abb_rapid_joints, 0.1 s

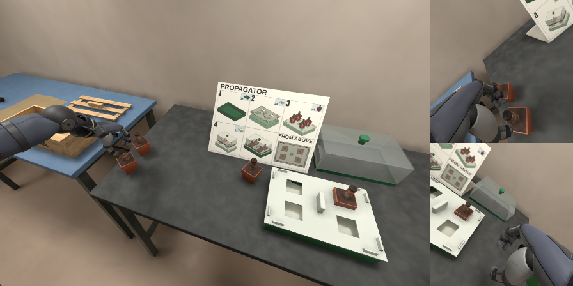R joints 38 133 -56 135 86 -29 35, 329 -460 223, 0 0 -100, 98 -17 0, 40, tips 15 19 124, 24 74 125, 6 75 125, -10 40 66, -21 39 59. L joints 73 82 -81 99 80 -45 11, 535 442 126, 0 0 -100, -98 18 0, 40, tips 15 -20 124, 24 -74 126, 6 -74 125, -10 -41 66, -21 -39 60. Torso joints 682. Base. Head 11 43. Camera 131 15 598, 71 13 -69, 18 -98 0
T_ROB_R: MoveAbsJ [38.5,133.0,-55.6,135.4,85.9,-28.5,35.3], vmax, fine, tool0;
T_ROB_R: g_MoveTo 40.1;
T_ROB_R: Set_thumb [14.8,19.4,124.3];
T_ROB_R: Set_index [24.1,74.3,125.0];
T_ROB_R: Set_middle [5.9,74.7,124.9];
T_ROB_R: Set_ring [-9.9,40.0,66.1];
T_ROB_R: Set_little [-21.4,38.7,59.4];
T_ROB_L: MoveAbsJ [72.6,81.6,-81.3,99.2,79.6,-45.3,10.6], vmax, fine, tool0;
T_ROB_L: g_MoveTo 39.7;
T_ROB_L: Set_thumb [14.7,-19.7,124.2];
T_ROB_L: Set_index [23.8,-74.4,125.6];
T_ROB_L: Set_middle [6.2,-74.4,125.3];
T_ROB_L: Set_ring [-9.7,-40.5,65.8];
T_ROB_L: Set_little [-21.0,-39.3,59.7];
Set_torso [682.1];
Set_base [0.0,0.0,0.0];
Set_head [10.5,43.4];

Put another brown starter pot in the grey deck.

T_ROB_R: g_MoveTo 39.7;
T_ROB_R: Set_thumb [14.9,19.1,124.3];
T_ROB_R: Set_index [24.1,74.8,125.0];
T_ROB_R: Set_middle [5.9,75.2,124.9];
T_ROB_R: Set_ring [-9.9,40.0,65.9];
T_ROB_R: Set_little [-21.1,38.6,59.4];
T_ROB_L: MoveAbsJ [70.7,81.1,-82.1,98.6,78.5,-42.6,11.1], vmax, fine, tool0;
T_ROB_L: g_MoveTo 31.8;
T_ROB_L: Set_thumb [14.7,-23.7,124.2];
T_ROB_L: Set_index [23.8,-70.4,125.6];
T_ROB_L: Set_middle [6.2,-71.4,125.3];
T_ROB_L: Set_ring [-9.7,-39.5,65.8];
T_ROB_L: Set_little [-21.0,-38.3,59.7];
